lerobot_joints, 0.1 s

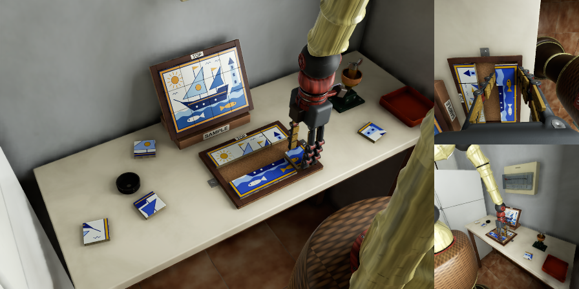R joints 13 11 43 108 0 18 -107, 442 -90 873, 0 0 -100, -100 -7 0, 56. Torso joints 283. Camera -139 424 1663, 63 -30 -72, -43 -90 0
{"j1.pos": 12.5, "j2.pos": 11.4, "j3.pos": 42.5, "j4.pos": 107.8, "j5.pos": 0.4, "j6.pos": 18.1, "j7.pos": -107.0, "grip.pos": 42, "t1.pos": 282.7}

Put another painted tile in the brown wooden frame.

{"j1.pos": 12.5, "j2.pos": 12.1, "j3.pos": 41.2, "j4.pos": 108.7, "j5.pos": 0.4, "j6.pos": 17.8, "j7.pos": -106.9, "grip.pos": 38, "t1.pos": 282.7}
